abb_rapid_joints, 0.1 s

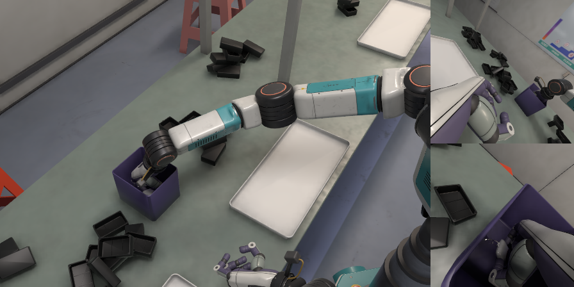R joints 78 27 -70 44 52 -74 63, 719 -296 17, -21 20 -96, 67 -68 -29, 14, tips 17 24 104, 17 72 105, 7 33 70, -8 28 65, -17 31 57. L joints 56 48 -66 118 29 -32 124, 546 -9 153, 8 -94 -33, -96 -16 22, 7, tips 17 -29 104, 18 -67 105, 7 -36 86, -9 -31 78, -18 -32 70. Torso joints 267. Camera 669 436 1020, -12 -66 -74, -98 19 0
T_ROB_R: MoveAbsJ [77.8,27.1,-69.5,44.1,51.5,-74.3,63.4], vmax, fine, tool0;
T_ROB_R: g_MoveTo 13.6;
T_ROB_R: Set_thumb [17.4,24.0,104.3];
T_ROB_R: Set_index [17.0,72.4,104.6];
T_ROB_R: Set_middle [7.0,32.7,69.8];
T_ROB_R: Set_ring [-7.6,28.4,64.5];
T_ROB_R: Set_little [-16.6,30.9,56.6];
T_ROB_L: MoveAbsJ [55.7,47.6,-66.4,117.9,28.6,-31.9,123.8], vmax, fine, tool0;
T_ROB_L: g_MoveTo 7.5;
T_ROB_L: Set_thumb [17.4,-28.9,103.7];
T_ROB_L: Set_index [17.6,-66.6,105.2];
T_ROB_L: Set_middle [6.7,-36.2,86.2];
T_ROB_L: Set_ring [-9.1,-31.3,78.4];
T_ROB_L: Set_little [-18.3,-32.1,69.9];
Set_torso [266.9];

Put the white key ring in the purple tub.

T_ROB_R: MoveAbsJ [77.7,27.1,-69.4,44.2,51.6,-74.2,63.6], vmax, fine, tool0;
T_ROB_R: g_MoveTo 14.5;
T_ROB_R: Set_thumb [17.5,23.3,104.4];
T_ROB_R: Set_index [17.0,73.2,104.9];
T_ROB_R: Set_middle [7.0,32.8,69.4];
T_ROB_R: Set_ring [-8.6,28.4,64.5];
T_ROB_R: Set_little [-15.8,31.1,57.5];
T_ROB_L: g_MoveTo 7.6;
T_ROB_L: Set_index [17.3,-67.3,105.3];
T_ROB_L: Set_middle [6.6,-36.3,86.4];
T_ROB_L: Set_ring [-9.2,-31.1,77.7];
T_ROB_L: Set_little [-18.0,-32.6,70.3];
